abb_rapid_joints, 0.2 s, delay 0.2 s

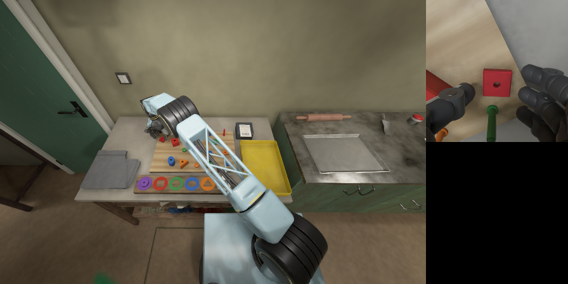R joints -41 70 -6 52 7 58 -24, 759 567 62, 0 1 -100, 51 86 1, 55, tips 0 -40 175, 30 38 178, 0 38 178, -30 38 178. Torso joints 630. Base. Camera 16 203 925, 62 0 -78, 0 -100 0
MoveAbsJ [-41.5,70.3,-5.9,51.9,6.8,57.6,-23.8], vmax, fine, tool0;
g_MoveTo 54.9;
Set_thumb [0.0,-40.3,175.4];
Set_index [30.3,38.2,178.0];
Set_middle [0.0,38.0,178.2];
Set_ring [-30.3,38.4,177.8];
Set_torso [629.7];
Set_base [0.0,0.0,0.0];

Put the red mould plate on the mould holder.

MoveAbsJ [-41.3,72.3,-5.7,51.0,6.7,56.5,-23.8], vmax, fine, tool0;
g_MoveTo 52.8;
Set_thumb [0.0,-39.2,175.7];
Set_index [30.3,37.5,178.5];
Set_middle [0.0,37.4,178.2];
Set_ring [-30.3,35.7,177.9];
